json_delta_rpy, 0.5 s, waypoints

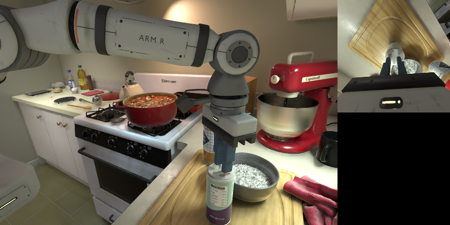R 707 307 178, -1 0 -100, -68 73 1, 18. Camera 747 -29 418, -41 84 -35, 91 42 -6

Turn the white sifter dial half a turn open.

{"arm": {"position": {"x": 0.3, "y": -0.1, "z": -13.3}}}
